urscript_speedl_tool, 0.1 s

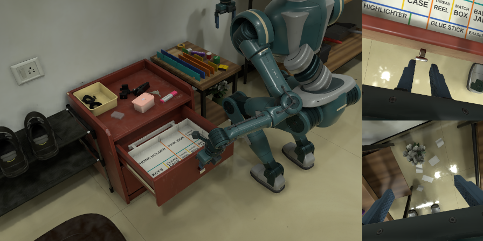R 208 788 1839, 1 100 0, 83 0 55, 110. L 31 985 911, -24 93 29, 77 0 64, 26. Base. Camera 1386, -4 64 77, 100 7 0

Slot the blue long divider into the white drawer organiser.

speedl(in_tool([0.000, 0.000, 0.000, 0.00, 0.00, 0.00]), a=5) # right
rq_move(0) # right
speedl(in_tool([0.141, 0.001, -0.195, -0.04, -0.62, -0.03]), a=5) # left
rq_move(195) # left
set_base([0.000, 0.000, 0.00])
